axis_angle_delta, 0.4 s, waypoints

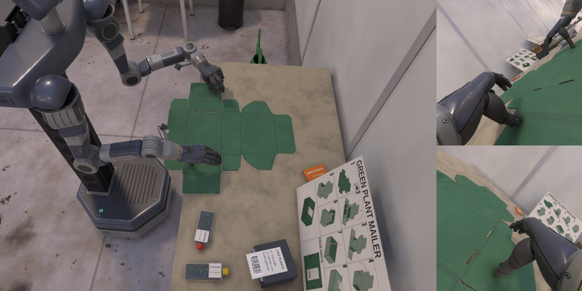R 503 -164 36, 36 8 -93, 91 18 37, 96, tips 15 -11 123, 21 106 124, 4 106 125, -13 107 122, -28 104 102. L 521 202 43, 47 -53 -71, -46 54 -71, 66, tips 16 -7 124, 24 -88 125, 6 -88 125, -10 -40 66, -22 -39 60. Base. Camera 592 -809 1119, -3 55 -83, 100 8 1

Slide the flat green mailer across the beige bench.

right position: -0.4 0.0 -0.6; rotation: 0.14 -0.36 -0.92 1.4; thumb: 0.4 -0.9 -0.3; index: 0.0 0.0 0.0; middle: 0.0 0.0 0.0; ring: 0.0 0.0 0.0
left position: 0.0 -0.4 -0.8; rotation: -0.47 0.86 -0.20 0.5; gripper: 7.9; thumb: 0.6 1.4 -0.3; index: 0.0 0.1 0.0; middle: 0.0 0.0 0.0; ring: 0.0 0.0 -0.1; little: 0.0 0.0 0.0
base: 0.0 0.0 0.0
